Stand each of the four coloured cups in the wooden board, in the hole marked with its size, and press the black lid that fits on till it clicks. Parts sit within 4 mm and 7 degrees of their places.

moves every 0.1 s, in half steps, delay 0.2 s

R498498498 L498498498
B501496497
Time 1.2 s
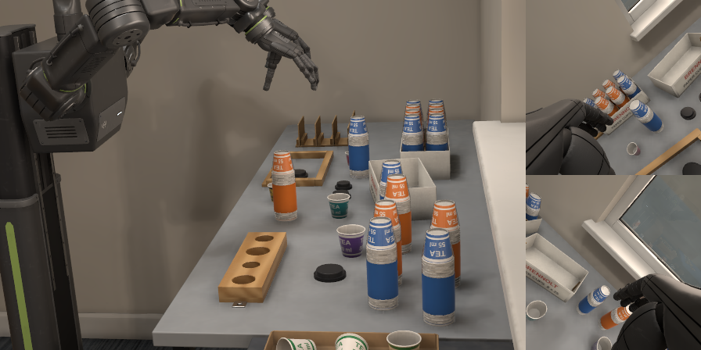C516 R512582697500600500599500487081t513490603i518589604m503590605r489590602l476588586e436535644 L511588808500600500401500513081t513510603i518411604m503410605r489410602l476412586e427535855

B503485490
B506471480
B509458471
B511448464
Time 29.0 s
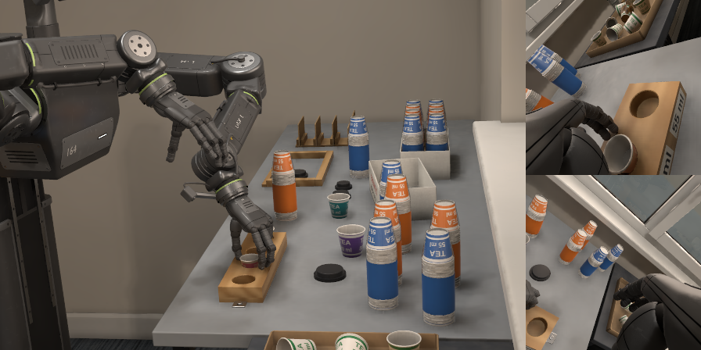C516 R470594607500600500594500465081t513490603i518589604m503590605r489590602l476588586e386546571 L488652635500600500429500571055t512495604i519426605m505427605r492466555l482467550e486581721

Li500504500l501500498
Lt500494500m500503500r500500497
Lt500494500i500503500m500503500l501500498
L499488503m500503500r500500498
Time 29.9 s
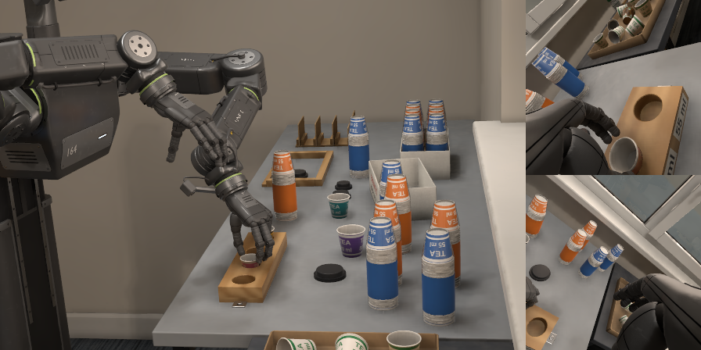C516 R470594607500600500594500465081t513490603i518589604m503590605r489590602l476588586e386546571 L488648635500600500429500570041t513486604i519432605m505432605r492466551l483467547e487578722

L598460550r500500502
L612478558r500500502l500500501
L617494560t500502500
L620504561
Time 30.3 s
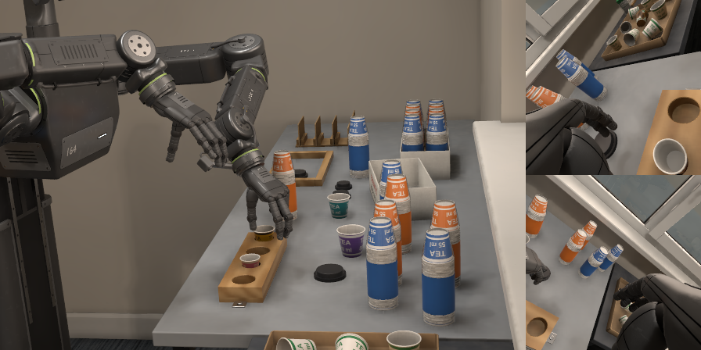C516 R469594607500600500594500465081t513490603i518589604m503590605r489590602l476588586e386546571 L498638640500600500429500571067t513500605i520420606m505420606r492466554l482467549e488571729

L618510562
L618512562e501510525
L606512558
L589510549
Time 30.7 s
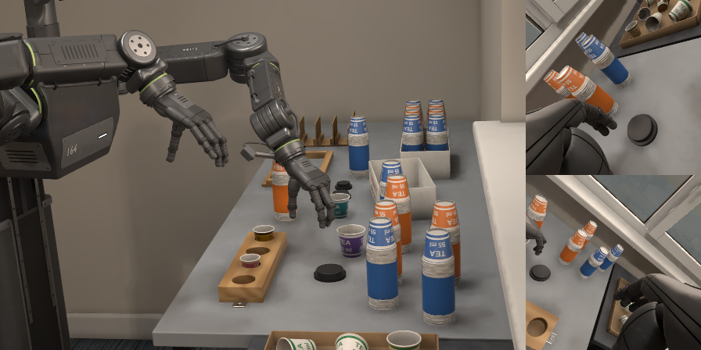C516 R470594607500600500594500465081t513490603i518589604m503590605r489590602l476588586e386546571 L519638650499600500429500571070t513502605i520420606m505419606r492466555l482467550e489572738

L562506534
L535504519
hold
hold
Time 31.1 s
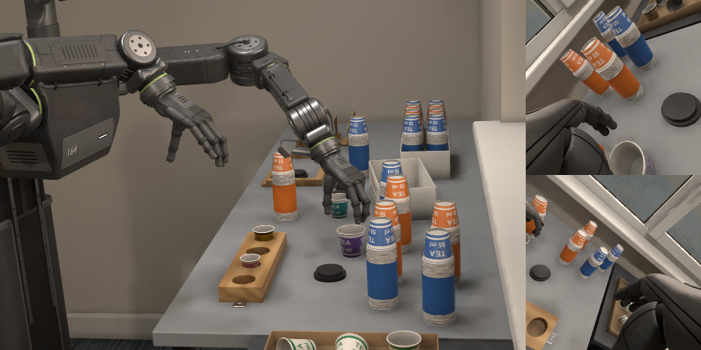C516 R470594608500600500594500465081t513490603i518589604m503590605r489590602l476588586e385546571 L535640658499600500429500571070t513502605i520420606m505419606r492466555l482467550e489574741

hold
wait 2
L497498503
L498498505
hold
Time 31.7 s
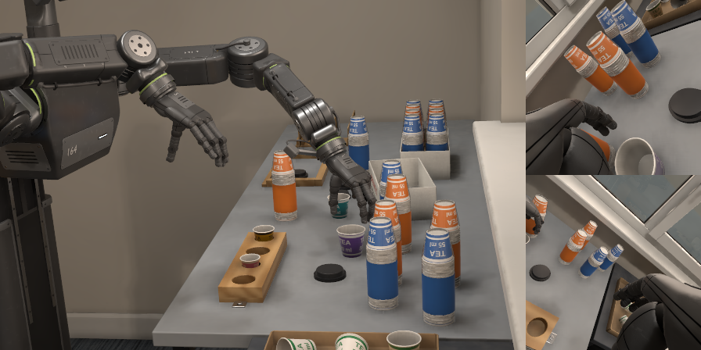C516 R470594608500600500594500465081t513490603i518589604m503590605r489590602l476588586e385546571 L537640659500600500429500571070t513502605i520420606m505419606r492466555l482467550e489575741

hold
hold
L497512499
L499524496502500499500
L499536498
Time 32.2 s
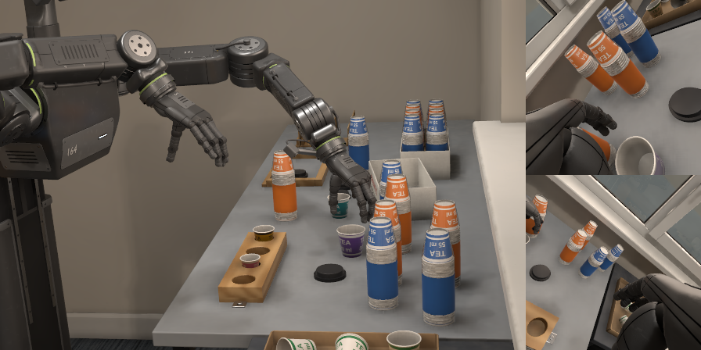C516 R470594608500600500594500465081t513490603i518589604m503590605r489590602l476588586e385546571 L537640659500600500429500571070t513502605i520420606m505419606r492466555l482467550e489575741

L500540500
L498538501
L498532501t500498500i500501500m500502500
L498520501t500493500i500507500m500508500
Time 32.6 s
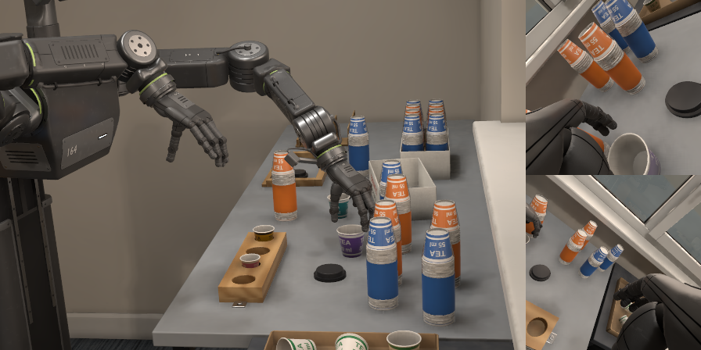C516 R470594607500600500594500465081t513490603i518589604m503590605r489590602l476588586e386546571 L537645659500600501429499571070t513502605i520420606m505419606r492466555l482467550e489578739

L498512501t500489500i500510500m500511500
Lt500496500i500502500m500502500
Lt500495500i500501500m500502500r500500499l500500499
L499500503t500500499m500503500r500501500l500500501
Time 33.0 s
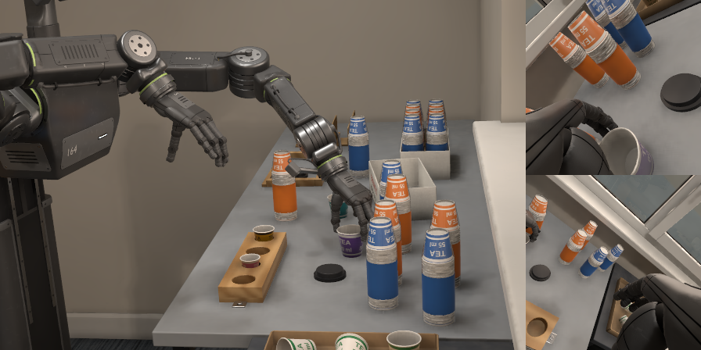C516 R470594608500600500594500465081t513490603i518589604m503590605r489590602l476588586e385546571 L537650658500600501429499571057t513496605i520426606m505426606r492466555l482467550e489580738

Lt500497500i500502500
Li500503500l500500501
hold
Li500503500
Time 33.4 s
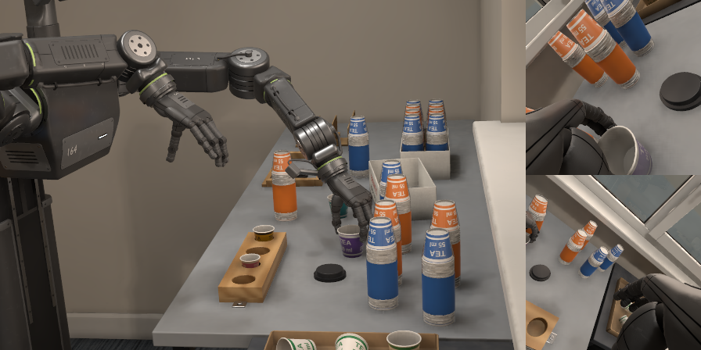C516 R470594608500600500594500465081t513490603i518589604m503590605r489590602l476588586e385546571 L537651658500600501429499571052t513492604i519427606m505430606r492467555l482467550e489581738

Lt500498500i500499500m500502500l500500499
L496486501t500495499i500500499m500504499r500499498l500500498
L492466501r500500497l501500498
L476448499497500499500t500495500i500501500m500504499l501500498e502464512
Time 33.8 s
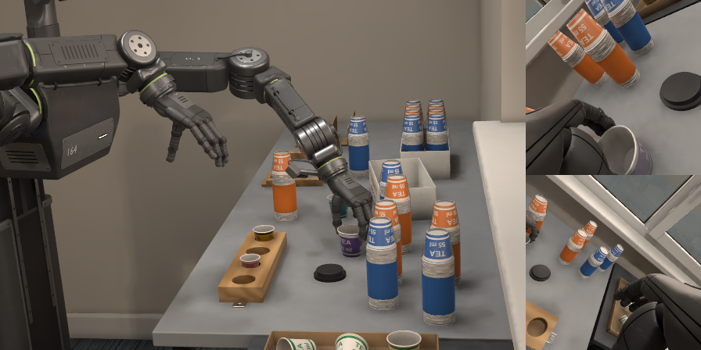C516 R470594608500600500594500465081t513490603i518589604m503590605r489590602l476588586e385546571 L537651659500600501429499571049t513491605i519429606m505430606r492467556l482467550e489581738

L448438494i500502500r500500498l501500498e501454519
L419440490t499497500i500501500
L394450487t499498500r500499499l500499499
L378464484i500499500m500503500
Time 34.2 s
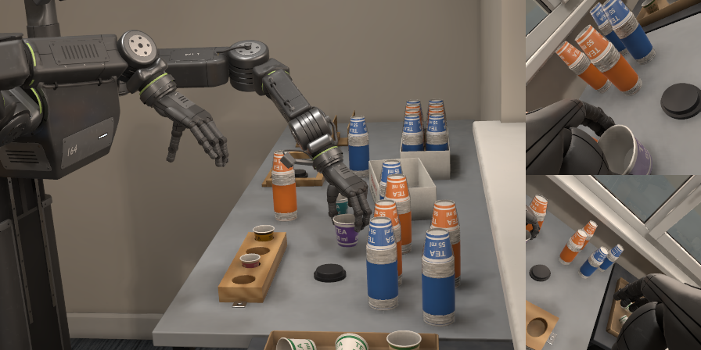C516 R470594608500600500594500465081t513490603i518589604m503590605r489590602l476588586e386546571 L534644658500600500429500571046t513489605i520430605m505431605r492467553l483467548e489576741

L371476483t500499500m500502500r500500501l500500501
L369486482e500490494
L369498482501500502500t500499500e500494478
L381508485r500500501l500500501
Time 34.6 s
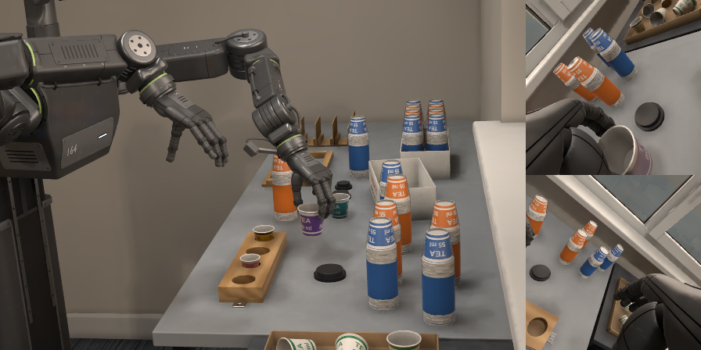C516 R470594608500600500594500465081t513490603i518589604m503590605r489590602l476588586e386546571 L515637655501600500429501570046t513489605i520430605m505432605r492466552l482466547e489571744

L400514489
L429514493t500499500
L459508499
L483504500r500500501
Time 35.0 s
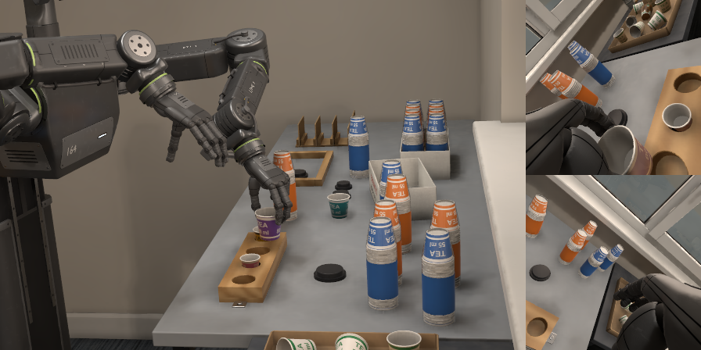C516 R469594607500600500594500465081t513490603i518589604m503590605r489590602l476588586e386545571 L495637652501600500429501570046t513489605i520429605m505432605r492466553l482467548e489571741

hold
hold
hold
L500510504
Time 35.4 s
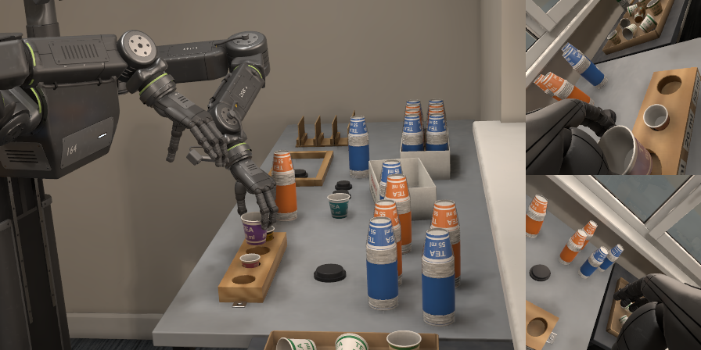C516 R470594608500600500594500465081t513490603i518589604m503590605r489590602l476588586e386545571 L490639652500600500429500570046t513489605i520429605m505432605r492466554l482467549e489572740

L498522507
L498532507
L500534504l500500501
L499532503e501516491
L498528501
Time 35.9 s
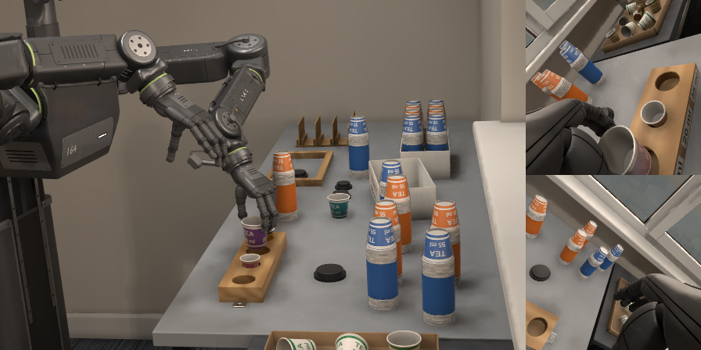C516 R470594607500600500594500465081t513490603i518589604m503590605r489590602l476588586e386546571 L490642652500600500429500570046t513489605i520429605m505432605r492466554l482467549e489574740

L498522501
L499514503m500501500
L499508503t500499500
Lt500501500m500499500
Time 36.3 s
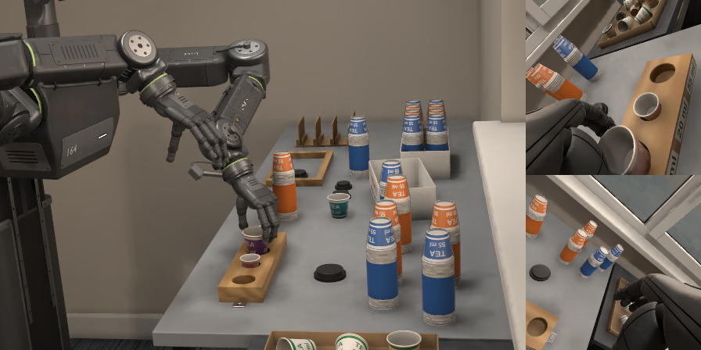C516 R470594607500600500594500465081t513490603i518589604m503590605r489590602l476588586e386546571 L490647652500600500429500570046t513489605i520429605m505432605r492466554l482467549e489576739

Lt500502500i500498500m500498500
Lt500503500i500497500m500498500
Lt500503500i500497500m500497500
Lt500508500i500493500m500492500
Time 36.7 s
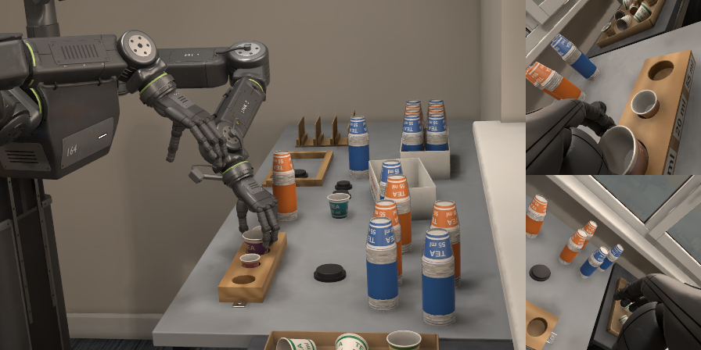C516 R470594607500600500594500465081t513490603i518589604m503590605r489590602l476588586e386546571 L490648652500600500429500570048t513490605i520429605m505431605r492466554l482467550e489577739

Li500495500m500492500r500500501
hold
hold
Lt500501500
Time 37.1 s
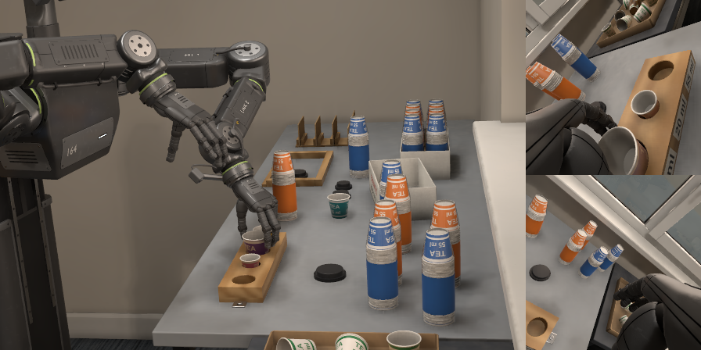C516 R470594607500600500594500465081t513490603i518589604m503590605r489590602l476588586e386546571 L490648652500600500429500570061t513497605i520422605m505424606r492466555l482467550e489577739

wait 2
L499476503
L500454504i500501500
L508438514500504500500
L518438530500508500500
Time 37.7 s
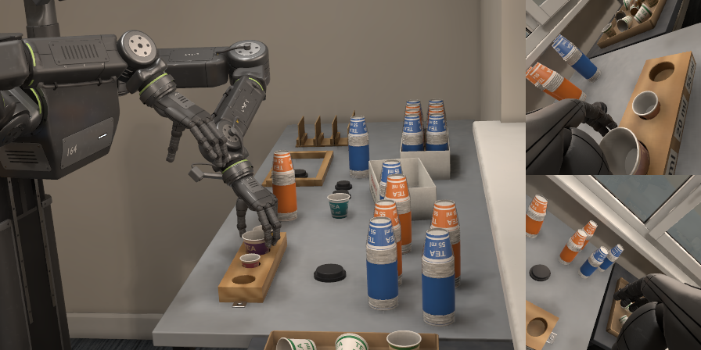C516 R470594607500600500594500465081t513490603i518589604m503590605r489590602l476588586e386546571 L490646652500600500429500570065t512499605i520422605m505422605r492466555l482467550e489577739

L537442557500512500500e492454569
L553452583500516500500
L567468603500516500500
L573486611500518500500
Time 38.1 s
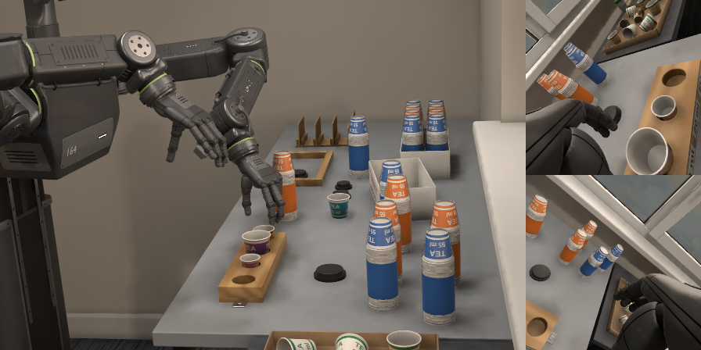C516 R469594607500600500594500465081t513490603i518589604m503590605r489590602l476588586e386546571 L494636658500600500432500574064t512499605i520423605m505422605r492466555l482467550e488570745

L576502614500518500500e468494606
L575512613500520500500e467500592
L575518613500518500500e466500579
L575518613500518500500
